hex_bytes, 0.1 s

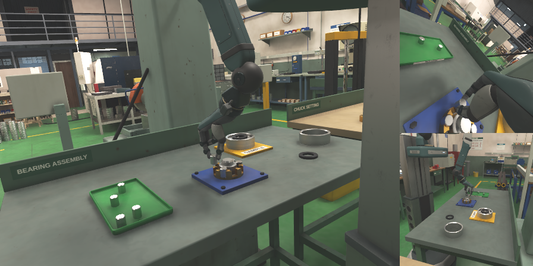R 16 239 733, 0 100 0, -76 0 65, 7, tips 15 31 124, 16 60 125, 7 45 62. Base. Camera 318, -2 23 97, 100 9 0

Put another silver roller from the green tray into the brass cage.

8057FD80E800800800FFF800800800800800800800800800800800800
